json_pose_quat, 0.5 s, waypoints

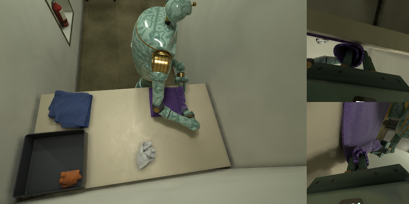R 319 -309 37, -22 79 -58, -58 37 73, 6. L 295 -125 27, 25 -89 -37, 96 27 1, 28. Base. Camera 20 -831 1186, 3 43 -90, 99 14 10
{"right": {"position": [0.319, -0.309, 0.037], "rotation": [0.046, -0.326, 0.826, 0.457], "gripper": 0.006}, "left": {"position": [0.295, -0.125, 0.027], "rotation": [0.447, 0.503, 0.659, -0.337], "gripper": 0.028}, "base": [0.000, 0.000, 0.000]}

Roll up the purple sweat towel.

{"right": {"rotation": [0.047, -0.326, 0.826, 0.457], "gripper": 0.003}, "left": {"position": [0.295, -0.125, 0.026], "gripper": 0.014}}
